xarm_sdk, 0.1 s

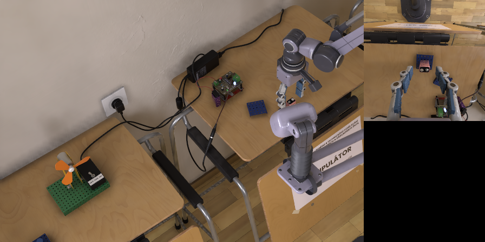R 404 114 71, 1 0 -100, -1 100 0, 56. Camera -382 890 1453, 53 -28 -80, -58 -81 -11
arm.set_servo_cartesian([404.3, 113.8, 71.3, -179.9, 0.3, -179.5])
arm.set_gripper_position(447)

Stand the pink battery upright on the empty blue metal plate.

arm.set_servo_cartesian([403.5, 114.3, 52.1, -179.9, 0.2, -179.5])
